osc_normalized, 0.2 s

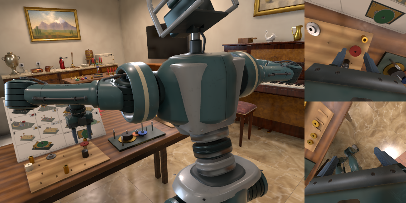R 268 -370 975, -1 0 -100, -50 -86 0, 110. L 430 350 865, 0 0 -100, 18 -98 0, 54. Base. Camera -481 416 1272, 86 -42 -28, -46 -89 -6

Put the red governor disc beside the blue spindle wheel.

[0.000, 0.000, 0.000, 0.000, 0.000, 0.000, -1.00, -0.017, -0.009, -0.064, 0.000, 0.000, 0.000, 0.02, 0.000, 0.000, 0.000]
